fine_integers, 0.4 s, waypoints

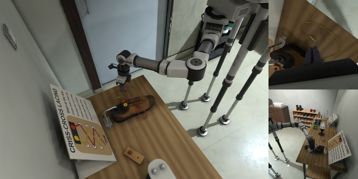R 821 1 876, 19 11 -98, -61 -76 -20, 6. Camera 981 686 1734, -20 -59 -78, -92 39 -6
82069,125,87637,-27946,9993,-2216,573

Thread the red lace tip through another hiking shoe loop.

81552,-2373,84137,-30718,4649,-2853,0
